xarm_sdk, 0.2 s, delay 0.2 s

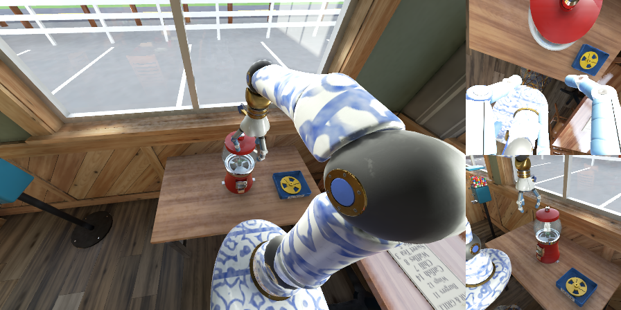R 397 26 474, 0 1 -100, -15 -99 -1, 80, tips 0 -48 147, 42 24 147, -41 24 147. Base. Head -7 49. Camera 18 142 884, 66 -8 -75, -12 -99 0
arm.set_servo_cartesian([397.2, 26.5, 474.4, -179.5, 0.1, -8.8])
arm.set_gripper_position(477)
arm.move_thumb(0.0, -47.9, 146.5)
arm.move_index(41.6, 23.7, 146.8)
arm.move_middle(-41.4, 23.8, 146.7)
base.move(0.0, 0.0, 0.0)
head.move(-7.0, 48.6)

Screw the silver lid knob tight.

finish()
